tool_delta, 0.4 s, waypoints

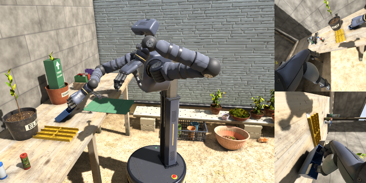R -476 594 1175, -74 65 15, -19 0 -98, 24, tips 16 18 124, 15 70 125, 7 43 71, -10 41 63, -22 39 57. L -54 337 877, 0 100 0, 95 0 30, 96, tips 15 12 123, 21 -106 124, 4 -106 125, -13 -107 122, -28 -104 102. Base. Camera 688, -1 39 92, 100 4 0

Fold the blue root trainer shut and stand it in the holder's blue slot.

R467489500502529503484t500509499i501493499m500500495r500500496l501501498 L500500500 B500500500
